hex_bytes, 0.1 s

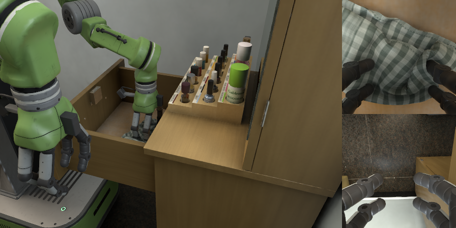R -182 353 322, 0 100 0, 30 0 95, 37, tips 19 -27 147, 18 27 147, -18 26 147, -18 -27 146. L -67 531 666, 0 100 0, 30 0 95, 62, tips 18 40 147, 18 -39 147, -18 -41 146, -18 48 145. Base. Camera 564, 1 57 82, 100 -1 0

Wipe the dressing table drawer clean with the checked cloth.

800800800800800800B3E8008008008008008008008008008008008008008008008008008009258007CE7F88008507F38008427F88007BB7FA800800800
